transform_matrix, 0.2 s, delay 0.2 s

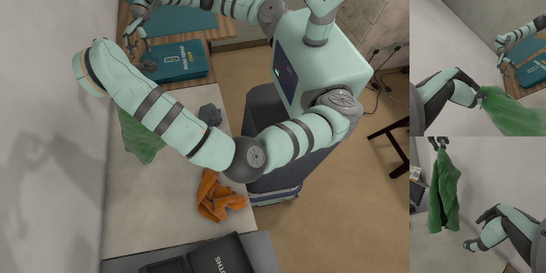R 568 -177 1152, -14 57 -81, 90 42 14, 29, tips 12 11 105, 13 68 106, 5 36 62. L 595 45 1291, 14 -40 -90, -31 85 -43, 0, tips 13 -32 103, 14 -45 104, 6 -38 53. Base. Camera 426 501 1648, -4 -51 -86, -98 17 -5
right matrix: -0.415 0.899 -0.142 0.568 0.709 0.417 0.569 -0.177 0.570 0.135 -0.810 1.152; gripper: 0.029; thumb: 0.012 0.011 0.105; index: 0.013 0.068 0.106; middle: 0.005 0.036 0.062
left matrix: -0.941 -0.307 0.144 0.595 -0.339 0.851 -0.400 0.045 0.000 -0.426 -0.905 1.291; gripper: 0.000; thumb: 0.013 -0.032 0.103; index: 0.014 -0.045 0.104; middle: 0.006 -0.038 0.053
base: 0.000 0.000 0.000

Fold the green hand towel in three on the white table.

left matrix: -0.941 -0.307 0.144 0.595 -0.339 0.851 -0.400 0.045 0.000 -0.426 -0.905 1.292; gripper: 0.001; thumb: 0.014 -0.043 0.099; index: 0.016 -0.035 0.100
